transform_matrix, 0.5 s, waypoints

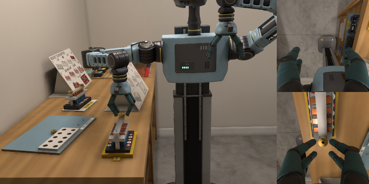R 382 -329 974, 0 0 -100, -3 -100 0, 32, tips 19 -24 131, 19 24 131, -19 24 131, -19 -24 131. L 308 101 1187, 0 0 -100, 0 -100 0, 112, tips 19 66 131, 19 -66 131, -19 -66 131, -19 66 131. Base. Camera 1532 -133 1390, -96 -10 -28, -9 99 -5
right matrix: 1.000 -0.025 0.000 0.382 -0.025 -1.000 0.003 -0.329 0.000 -0.003 -1.000 0.974; gripper: 0.032; thumb: 0.019 -0.024 0.131; index: 0.019 0.024 0.131; middle: -0.019 0.024 0.131; ring: -0.019 -0.024 0.131
left matrix: 1.000 0.000 -0.002 0.308 0.000 -1.000 0.001 0.101 -0.002 -0.001 -1.000 1.187; gripper: 0.112; thumb: 0.019 0.066 0.131; index: 0.019 -0.066 0.131; middle: -0.019 -0.066 0.131; ring: -0.019 0.066 0.131
base: 0.000 0.000 0.000

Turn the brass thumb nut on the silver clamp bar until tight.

right matrix: 0.213 0.977 0.000 0.397 0.977 -0.213 0.000 -0.348 0.000 0.000 -1.000 0.975
left matrix: 1.000 0.000 -0.003 0.308 0.000 -1.000 0.002 0.101 -0.003 -0.002 -1.000 1.187
